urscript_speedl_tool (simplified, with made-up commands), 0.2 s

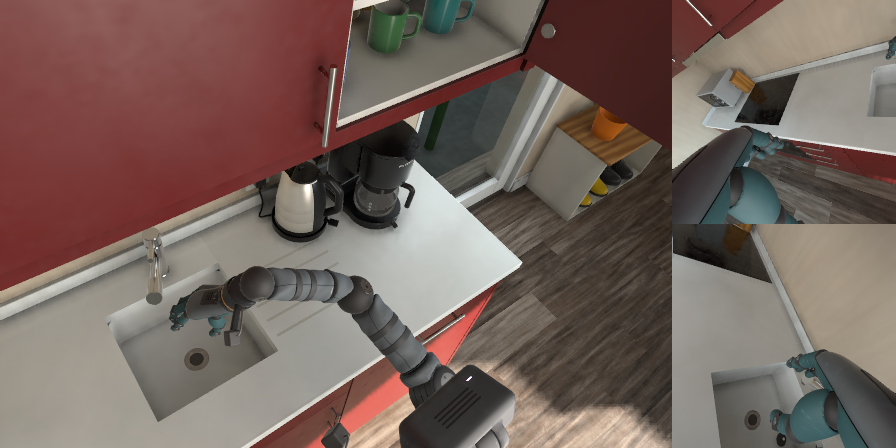R -159 1032 527, 0 100 0, -99 0 16, 66, tips 15 35 124, 22 114 121, 4 119 123, -14 117 118, -32 107 100. L -29 818 131, 0 100 0, 99 0 -16, 96, tips 15 12 123, 21 -106 124, 4 -106 125, -13 -107 122, -28 -104 102. Camera 1484, 8 78 63, 99 -10 0

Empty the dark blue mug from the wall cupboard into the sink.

right: speedl(in_tool([0.000, 0.000, 0.000, 0.00, 0.00, 0.00]), a=5)
right: rq_move(120)
right: set_thumb([0.005, 0.022, -0.010])
right: set_index([0.000, 0.000, 0.000])
right: set_middle([0.000, 0.000, 0.000])
right: set_ring([0.000, 0.000, 0.000])
right: set_little([0.000, 0.000, 0.000])
left: speedl(in_tool([0.000, 0.000, 0.000, 0.00, 0.00, 0.00]), a=5)
left: rq_move(0)
left: set_thumb([0.000, 0.000, 0.000])
left: set_index([0.000, 0.000, 0.000])
left: set_middle([0.000, 0.000, 0.000])
left: set_ring([0.000, 0.000, 0.000])
left: set_little([0.000, 0.000, 0.000])
